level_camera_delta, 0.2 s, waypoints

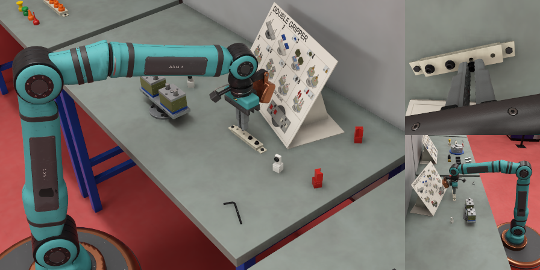R 36 1071 1406, 0 100 0, -58 0 81, 8. Base. Camera 1119, -5 62 79, 100 8 0

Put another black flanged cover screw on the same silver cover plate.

R479459515500468500492 B500500500
